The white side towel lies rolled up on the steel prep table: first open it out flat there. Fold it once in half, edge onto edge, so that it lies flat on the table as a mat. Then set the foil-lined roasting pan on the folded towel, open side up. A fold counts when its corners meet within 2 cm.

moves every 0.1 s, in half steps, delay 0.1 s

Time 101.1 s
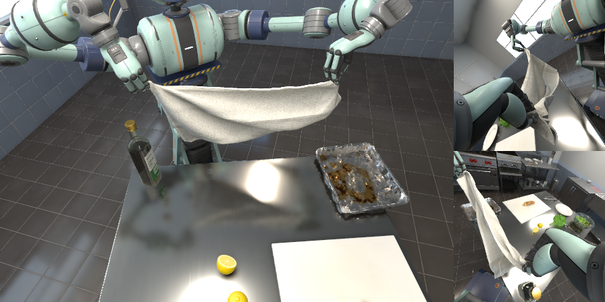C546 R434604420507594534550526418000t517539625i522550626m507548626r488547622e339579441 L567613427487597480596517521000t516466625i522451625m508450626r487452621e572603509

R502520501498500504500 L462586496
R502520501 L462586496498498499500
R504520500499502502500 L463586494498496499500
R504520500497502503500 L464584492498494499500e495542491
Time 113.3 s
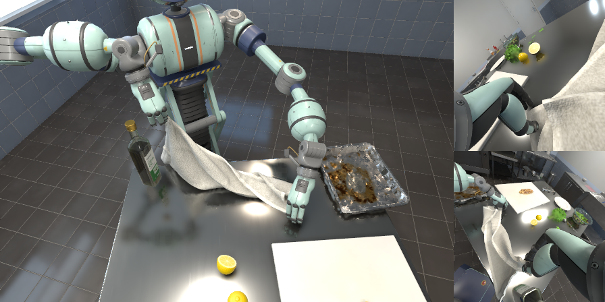C546 R441631416496596527544526414000t517539625i522550626m507548626r488547622e347577434 L543704375506599489547507588033t515477624i521429626m504429626r488428622e548641483

Lt501501501
hold
hold
hold
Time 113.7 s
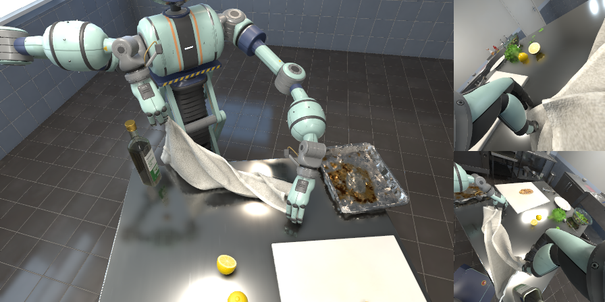C546 R441631416496596527544526414000t517539625i522550626m507548626r488547622e347577434 L543704375506599489547507588033t515477625i521429626m504429626r488428622e547641483

hold
Lt501496500i500504500m500504500r500504500
Lt501494500i500506500m500505500r500505500
Li500506500m500506500r500505500
Lt500495500i500506500m500506500r500505500
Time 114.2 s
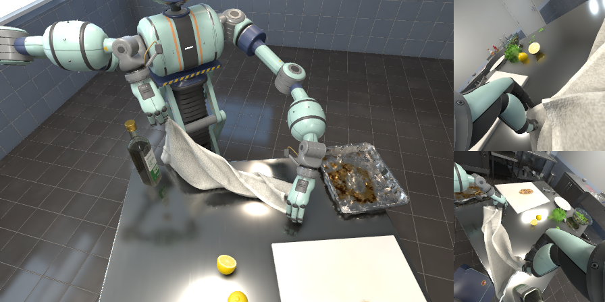C546 R441631416496596527544526414000t517539625i522550626m507548626r488547622e347577434 L543704375506599489547507588024t515473625i521434626m504434626r488432622e547641483

Lt500495500i500506500m500506500r500505500
Li500506500m500506500r500505500
L498500510t501495500i500506500m500506500r500505500
L498502510t501495500i500506500m500506500r500505500
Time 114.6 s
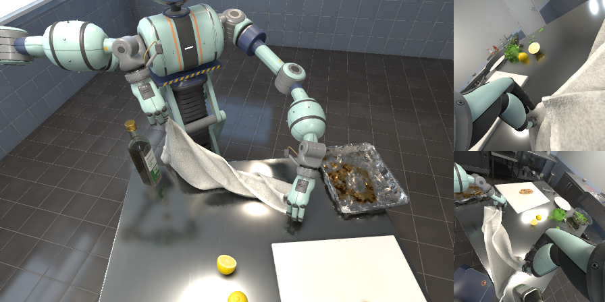C546 R441631416496596527544526414000t517539625i522550626m507548626r488547622e347577434 L543704375506599489547507588012t514468624i521441626m504441626r488438622e547641483

Lt501495500i500507500m500506500r500505500
Lt501495500i500508499m500506499r500505500
Lt501494499i500509498m500506499r500505500
Lt501498499i500509497m500506499r500506500
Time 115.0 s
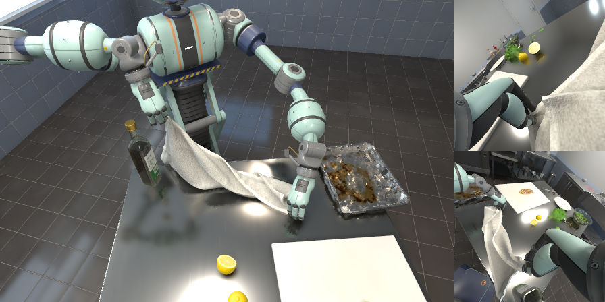C546 R441631416496596527544526414000t517539625i522550626m507548626r488547622e347577434 L543704375506599489547507588002t514465625i521447626m504447626r488445622e547642483

Li500506498r500506500
Lt502492498m500502499r500506500
L497502512500500500500t503479493i498511496m500504497r500505499
Lt505468486i497517492m501507495
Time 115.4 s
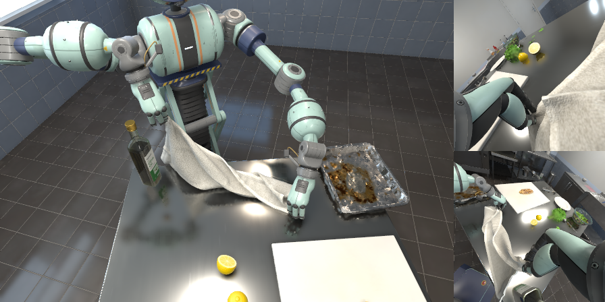C546 R441631416496596527544526414000t517539625i522550626m507548626r488547622e347577434 L543705375506599489547507588001t514465624i522449626m504449626r488452622e547642482

Lt505465483i497520490m501510494
hold
hold
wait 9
R497490503 L505472518497496503500
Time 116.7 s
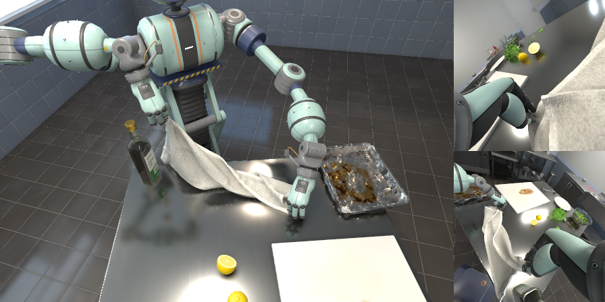C546 R441631416496596527544526414000t517539625i522550626m507548626r488547622e347577434 L543705375506599489547507588000t514463624i522449626m505448625r488453621e547642482

R493482506501500498500 L512446527494492504500
R494476508502500496500 L517428534491490505500
R493476510 L516424538489490506500
R491476509501498498500 L516424538490490507500
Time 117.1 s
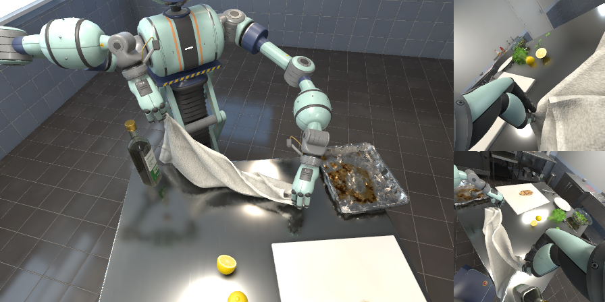C546 R440627417497596528544526414000t517539625i522550626m507548626r488547622e346577436 L547692380503598483541515590000t514462624i522449626m505448625r488453621e560637493

R492476507502498496500 L517424539492490507500e530474527
R493478506502500496500e507504490 L521424540493490506500
R492478507502500496500 L524424544493488506500
R491478509 L524424548493488506500
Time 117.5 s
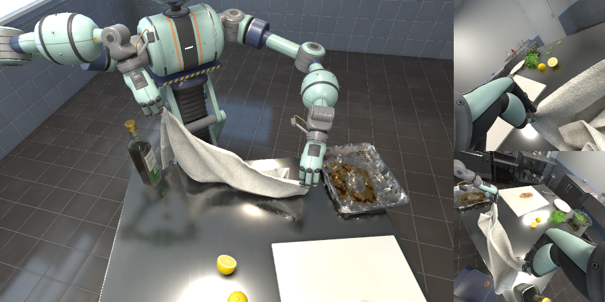C546 R439623418500596529546526415000t517539625i522550626m507548626r488547622e343578437 L551676388500597477532522592000t514462624i522449626m505448625r488453621e570630505

R491476509501498498500 L524420548492490507500
R491478509502498496500 L524420548492490507500
R492478507 L522422548495488506500e516472532
R492478507501500498500 L522424548495488506500
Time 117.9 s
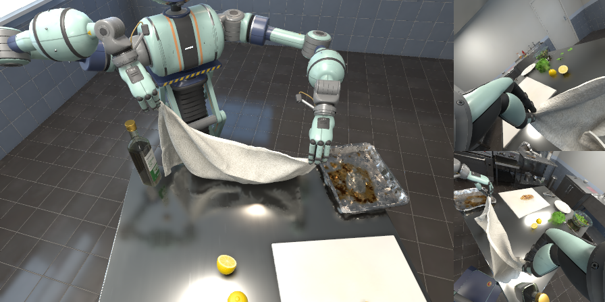C546 R438618419501596529547525416000t517539625i522550626m507548626r488547622e342579438 L557658398497596471523528593000t514462624i522449626m505448625r488453621e577623518

R492478507503498499500 L523422546493488506500
R491476509503498497500 L523422546493488506500
R493476510502500496500 L522422548496490505500
R491478509 L520420547497490503500
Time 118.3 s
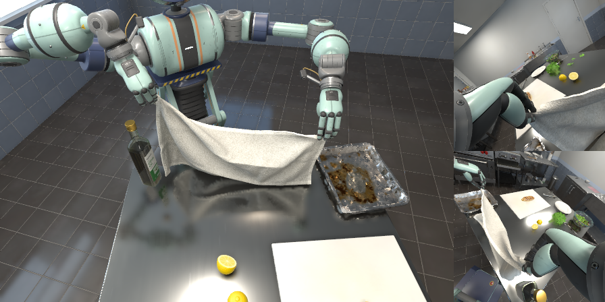C546 R437614420502595531548526416000t517539625i522550626m507548626r488547622e341579439 L562644406496594467514533593000t513462624i522449626m505448625r488453621e580619526

R491478509501498498500 L517420545497490501500
R491478509502498496500 L517420545497490501500e501470512
R492478507 L517420545497490501500
R492478507503500497500 L516420547498488499500
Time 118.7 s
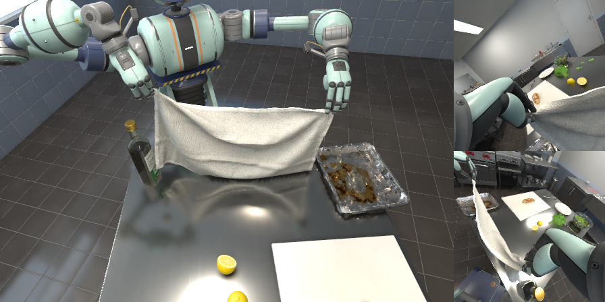C546 R435610421504595531549526417000t517539625i522550626m507548626r488547622e339579440 L567626416498593464506536593000t513462624i522449626m505448626r488453621e582613535

R491476509 L516420547498490499500
R491478509501498498500 L517418545497490501500
R492478507501498498500 L516422542497490501500
R495486506 L509450528500494500500
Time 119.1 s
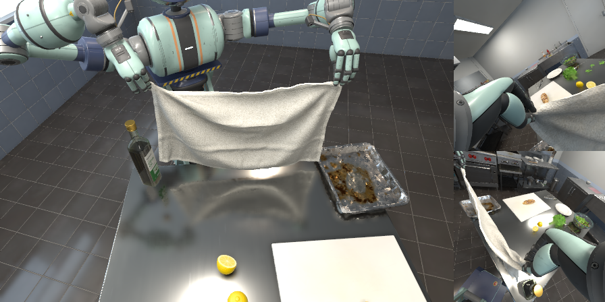C546 R434604422505594533551526418000t517539625i522550626m507548626r488547622e338579442 L571607426501593462498538593000t513462624i522449626m505448626r488453621e582606543

R498494505501500498500 L501482512
hold
hold
hold
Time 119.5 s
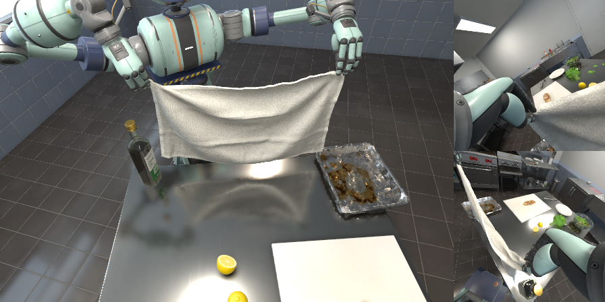C546 R434604423506594533551526418000t517539625i522550626m507548626r488547622e338579442 L572605427501593463497537593000t513462624i522449626m505448626r488453621e582606543

hold
L498498505
L497498507
hold
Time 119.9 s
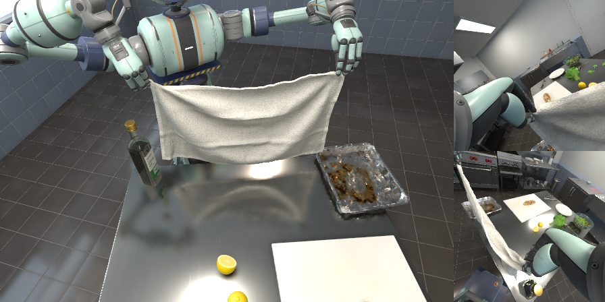C546 R434604423506594533551526418000t517539625i522550626m507548626r488547622e338579442 L572605428501593463497537593000t513462624i522449626m505448626r488453621e582606543

hold
hold
hold
hold
